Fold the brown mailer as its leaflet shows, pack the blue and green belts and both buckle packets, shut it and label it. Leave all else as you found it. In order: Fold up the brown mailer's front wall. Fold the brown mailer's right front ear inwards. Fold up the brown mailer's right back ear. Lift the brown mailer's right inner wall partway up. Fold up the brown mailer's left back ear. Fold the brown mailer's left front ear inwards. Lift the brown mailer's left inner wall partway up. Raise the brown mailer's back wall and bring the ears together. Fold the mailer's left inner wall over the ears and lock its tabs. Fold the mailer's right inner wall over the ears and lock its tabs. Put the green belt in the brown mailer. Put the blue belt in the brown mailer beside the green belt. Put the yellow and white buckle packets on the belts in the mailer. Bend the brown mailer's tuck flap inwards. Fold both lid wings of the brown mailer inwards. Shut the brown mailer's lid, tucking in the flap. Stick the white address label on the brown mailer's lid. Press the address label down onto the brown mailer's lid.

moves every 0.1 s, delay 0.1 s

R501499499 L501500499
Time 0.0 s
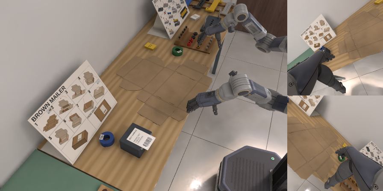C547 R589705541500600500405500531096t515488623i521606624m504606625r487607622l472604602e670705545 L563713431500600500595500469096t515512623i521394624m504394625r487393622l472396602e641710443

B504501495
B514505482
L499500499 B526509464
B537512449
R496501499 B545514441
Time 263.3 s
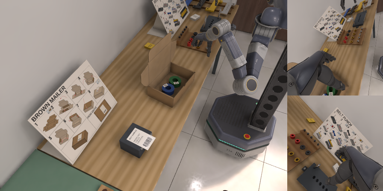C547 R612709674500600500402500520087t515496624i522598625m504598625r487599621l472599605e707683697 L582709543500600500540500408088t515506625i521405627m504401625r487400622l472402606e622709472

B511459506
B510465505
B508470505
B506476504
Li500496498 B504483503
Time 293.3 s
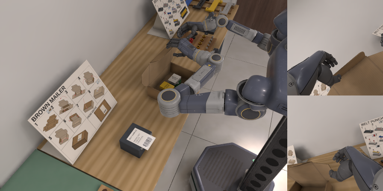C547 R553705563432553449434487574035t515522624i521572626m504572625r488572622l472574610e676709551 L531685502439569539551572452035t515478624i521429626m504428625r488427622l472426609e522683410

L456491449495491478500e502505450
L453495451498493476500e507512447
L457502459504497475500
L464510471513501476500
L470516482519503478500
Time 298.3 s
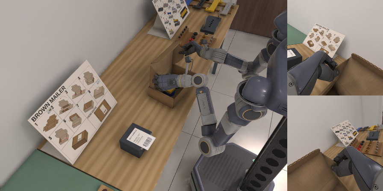C547 R549713537417552519514486598000t516539623i520554626m504550624r489548620l472550609e647737522 L515714487453552571587513547000t517462624i521448626m505451624r488454620l472451609e573742405

R505512484 L516511501499497500500
R507515486499499498500 L515514498499500499500
R509517487 L513516497t500473487i498519491m500503498
R508518488t500525488r499500500 L512517497
R506519490 L510517497
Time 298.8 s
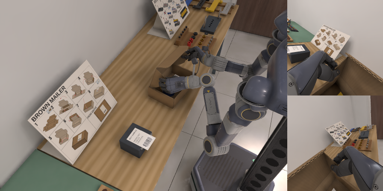C547 R555718532418551525521486597000t517540623i520554626m505551625r489548620l472550609e652741515 L521719484448551568583513554000t518462624i522447626m505451624r488454620l472451609e583745402

R505520491e517507483 L510517498
R504519493 L508516500
R502518495t499524489r500499500 L506514501498503499500
R501517496i499476489 L505513501
R500515496 L505512502t498473487
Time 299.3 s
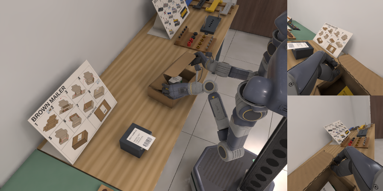C547 R558725529418551525521486597000t517540623i520554626m505551625r488548620l472550609e660744505 L525726480448552568584513553000t518462624i524447626m505451624r488454620l472451609e599746399

R499512497
Rt497525488i498479490r500499500
L502504505
hold
Rt497519492i498483493m500497499
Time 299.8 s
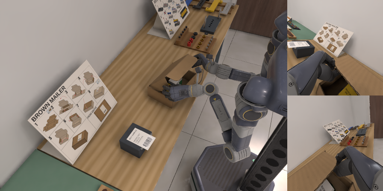C547 R559727529418551525521486597000t518539624i521554626m505550624r488547620l472550609e661745503 L525727480448552568583513553000t518462624i524447626m505451624r488454620l472451609e601746398

Rt499507498i500494498m500499500
Rt500499500i501501500m500501500r500501500l500501500 Li495521490m500502499
R497505499t500497500i503502500m500502500r500503500l500503500
Rt499496500i501503500m500503500r500504500l500504500 L502502504i495522489
Rt499496500i501503500m500504500r500505500l500505500
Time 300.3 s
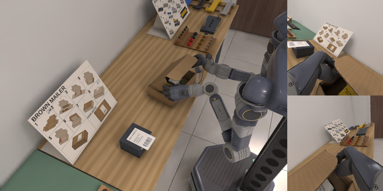C547 R559728529418552524520487597003t518537624i521557627m505553625r488549620l472552609e661745503 L525727480448552568584513553000t517462624i522447626m504451624r488454620l472451609e601746398

Rt498488500i500514499m500514500r500515501l499513500
Rt498481500i500522497m500520500r500525501l500521501
Rt498475501i500529496m500521501r500529502l499524502
Rt499476501i500523499m499521501r500521501l500524500
Rt499486500i500511500m499518500r500517500l500518499
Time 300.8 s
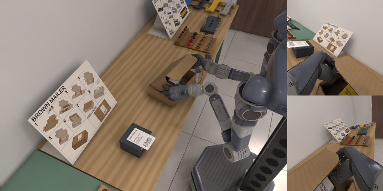C547 R558728529418553523519487597057t516511625i521588624m505577625r488580622l471580611e661744503 L525727481449552568584513553000t517462624i523447626m504451624r488454620l472451609e601746398

Ri500502502l501510498
Rl501504499
Rl501502499 Lt498474488i496523489
Ri500499500
Rl500501500
R503499499
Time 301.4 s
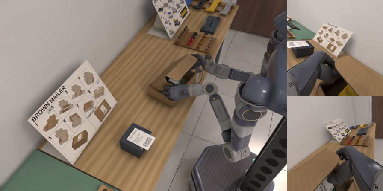C547 R558728529418553523519487597070t515505624i521589626m504590625r488590621l473591608e661744504 L525727481449552568584513553000t516462624i522447626m504451624r488454620l472451609e601746398

R511493497
R519487496501500499500
R523484497503498494500
R521483500505495488500
R514486504507493482500e491500502
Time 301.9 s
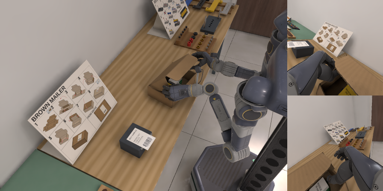C547 R567722528423559523514481597070t515505624i521589626m504590625r488590621l472592608e664743507 L525727481449552569584513553000t516462624i522448626m504451624r488454620l472451609e601746398

R507490507509492478500e480497514
R504490509510490475500e472489534 Li497524488m500501499
R503489509510490474500e468482544
R503489509510490474500e468478543
R504490509511490474500e470476537
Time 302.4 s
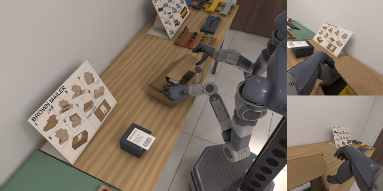C547 R571717532453585524483464592070t515505624i521589626m504590625r488590621l472592608e649737524 L525727481449552569584513553000t516462624i521448626m504450624r488454620l472451609e601745398

R502489507509489476500
R498488505507488478500e474479521
R495488504504489482500e474495497
R493489501500490487500e474507477
R491490498497490491500e473509469
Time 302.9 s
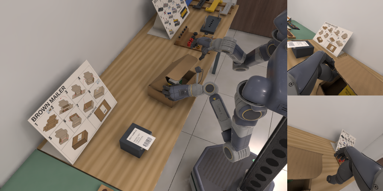C547 R570711535482595526451468581070t515505624i521589626m504590625r488590621l472592608e634730528 L525727481449552569584513553000t516462624i521448626m504450624r488454620l472451609e601746398

R490489498496490493500e470508463
R489489499496491493500e466505457
R488489498495491494500e463498454 Lm500501501
R487489496494490494500e461491452
R487489495494490494500e461484453
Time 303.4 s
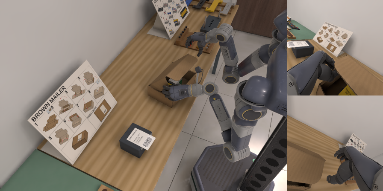C547 R564706533491599513433484573070t515505624i521589626m504590625r488590621l472592608e614730505 L525727481449552569584513553000t516462624i521448626m504450625r488454620l472451609e601746398

R486489495494490494500e463477456
R482490488493489494500e466472458
R472492471492487492500e470468457
R464495456493487491500e477469455
R463500448495489493500e488476459
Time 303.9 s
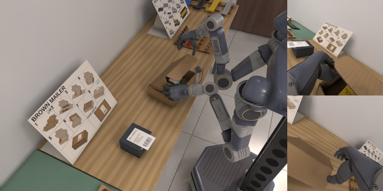C547 R552701523502600499419502558070t515505624i521589626m504590625r488590621l472592608e599718486 L525727481449552568584513553000t516462624i521448626m504450625r488454620l472451609e601746398

R466503446496492495500e496489477
R467505447497493495500e498494494
R469506450497493496500e496495504
R473507457497494497500e495496509
R481511469498496497500e497498507
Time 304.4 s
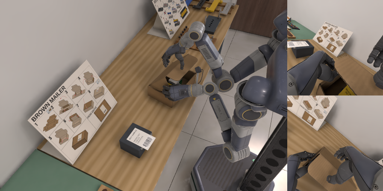C547 R532704492515599494411516543070t515505624i521589626m504590625r488590621l472592608e594710477 L525727481449552569584513553000t516462624i521448626m504450625r488454620l472451609e601746398

R490516486
R497516497
R500509501499500501500
hold
Lt498474488m500501499
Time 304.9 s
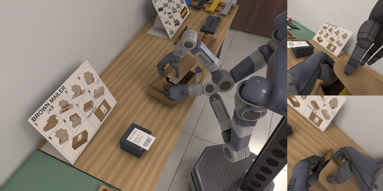C547 R529710488516598493411518541071t515504624i521589626m504590625r488590621l472592608e595712477 L525727481449552569584513553000t516462624i521448626m504450625r488454620l472451609e601746398

hold
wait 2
R502500502
R503500502
hold
hold
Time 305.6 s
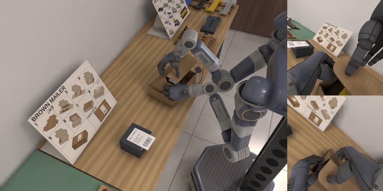C547 R529710489516598493411517541071t516504624i521589626m504590625r488590621l472592608e596712477 L525727481449552569584513553000t515462624i521448626m504450625r488454620l472451609e601746398

R504501501 Lt498477490i498521490
R506502501 Lt499490497i499509497
R505502501t499501501 Lt500501500i500499500m500499500r500499500
L503502501t500502500i500498500m500498500r500498500l500498500
Rt498501500 L507496494t500503500i500497500m500496500r500496500l500496500
L512489486498501500500t500504500i500497500m500496500r500495500l500495500
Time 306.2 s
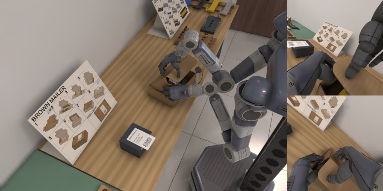C547 R531711489516598493411518541070t516504625i521589626m504590625r488590621l472592608e596714477 L526728480450553569584513552003t516465624i521445627m504449625r488452620l473450609e603745398

L511486481494504501500t500510500i500488499m500487500r500485501l499484501
L506486481490509503500t499519499i500481499m500484500r500481501l499480500
L497491485484513504500t499528498i500476499m500480500r499472501l500475500
Rt499500500 L491495491479517505500t500519500i500480500m500478501r500480501l500479499
L487497493478519506500t500507500m500484500r500485501l501487499
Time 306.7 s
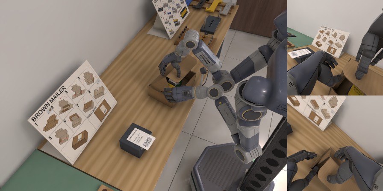C547 R531711489516598493411517541069t514505624i521589626m504590625r488590621l472592608e596714477 L528722472458564565591525534048t515489624i521423626m504428625r488426621l472425610e612744397

L487497493477519506500m500491500r500492500l501493499
L488497494477518506500i500499500l500496500
L489497494477518505500
L489498494477519505500l500499500
L489498495477520506500
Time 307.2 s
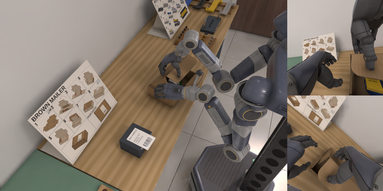C547 R531711489516598493411518541070t514504624i521589626m504590625r488590621l472592608e596714477 L521722467470584545591540486060t515491624i521416626m504416625r488415622l472413609e595746401

Rt501500500 L489499497478520506500
L488500500480520505500e455493497
L486504510483523503500
L483508520487526502500
L482511529492528500500
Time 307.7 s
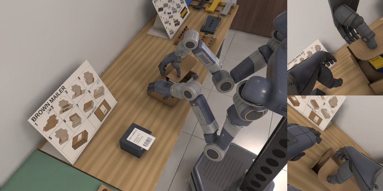C547 R531711489516598493411517541070t515504624i521589626m504590625r488590621l472592608e596714477 L515723467475594524574534442060t515491624i521416626m504416625r488415621l473413609e576743400

L482514535495529498500
L482515537496530498500
L481515537497529498500
L483516537497528498500
L487518534498525498500
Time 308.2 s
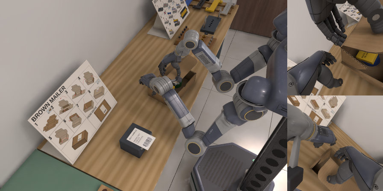C547 R531711489516598493411517541070t515504624i521589626m504590625r488590621l472592608e596714477 L503732487492597522526523406060t515491624i521416626m504416625r488415621l473413609e550730403

L498522523499516499500
R502500500501500502500 L509526512500508500500
R506503497504500508500 L513525505500503500500
R508507496506500515500 L512520502
R508511496506500515500 L508511501
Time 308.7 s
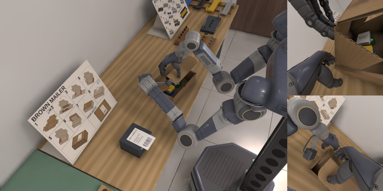C547 R531712488508600497410509542070t515504624i521589626m504590625r488590621l472592608e602720477 L504744495499598521505521402060t515491624i521416626m504416625r488415621l473413609e550730406

R506515497505500511500
R503518499503500507500
R501520501502500504500
R499519502501500501500t501501500 L502500500
R497516503500500499500
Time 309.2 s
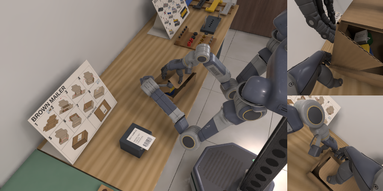C547 R533720488493600503409492542071t515503624i521589626m504590625r488590621l472592608e611729478 L505746495499598521506521402060t515491624i521415626m504416625r488415621l473413609e551731406

R496514504499500498500
R497513504t500505500 Li500501499
R499514503501500502500
R501515501502500504500t499506501r500498500l500498501
R504514499503500506500t499511501i500495500m500497500r500495500l500495501 Li501501500
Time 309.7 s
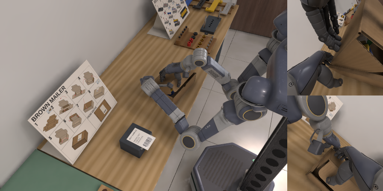C547 R531726489493600504409492542076t516500624i521591625m504590625r488590621l472592608e614731479 L505746495499598521506521402060t515491624i520415625m504416625r488415621l473413609e551731406

R505514498503500507500
R505514498503500507500
R506513498503500506500 Li501502501
hold
Rt500508501m500496501
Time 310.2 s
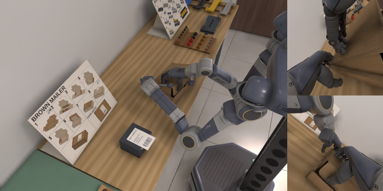C547 R532731488478597510412476540074t515502624i521590625m504591625r488585621l473587609e626739480 L505746495499598521506521402060t515491624i521416625m504416625r488415621l473413609e551731406

hold
hold
R502502501497500492500t500506500i500496501
R502501500494500485500t500502500i500499500m500499500
R502502500493501484500t500499500i500501500m500501500r500501500l500501500
R504504499493500485500t499497500i500502500m500502500r500503500
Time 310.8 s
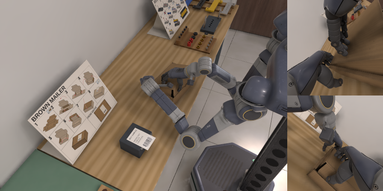C547 R533731487489599505410488541074t516503625i521591625m504592625r488585621l473587609e619735479 L505746495499598521506521402060t515491624i521416626m504416625r488415621l473413609e551731406

R505506499494500487500t500496500i500503500m500502500
R504507499495500490500t500499500l500501500
R503508499497500493500
R503508500498500495500l500502500
R503508500m500497501
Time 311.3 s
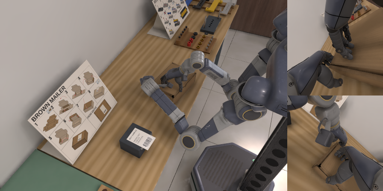C547 R534734487506600498409507541080t516500625i521594625m504597624r488588621l472589609e614732479 L505746495499598521506521402060t515491624i521416626m504416625r488415621l473413609e551731406

R503507500m500496501
R503506500
R503505500m499495501 L500498499
Rm499495501 L492489495
R502501500m499494501 L483478490
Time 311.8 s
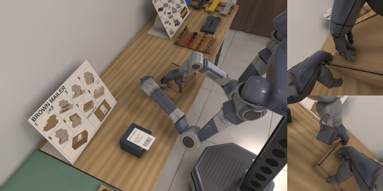C547 R535736487507600497409507541080t516500625i521594625m504597625r488588621l473589609e615732479 L505746495499598521506521402060t515491624i521416626m504416625r488415621l473413609e550730405

R502488500 L482465482i500500499
R502474500m500495500 L487458476i499499500e482483491
R502466500i500502500m501501500r500507500l500507497 L492461478e484484491
R502468500t499499500i500501501m501503500 L496471483
R501481501 L499485491
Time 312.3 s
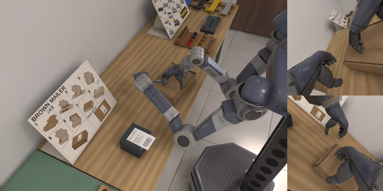C547 R535725486508600497409509541078t516500625i521595625m504591626r488591622l473590609e608726478 L497727485499598521506521402060t515491624i521416626m504416625r488415621l473413609e541722402

R501494501i500499500 L500495498
hold
R501499500
Rm500501500
hold
L502499501
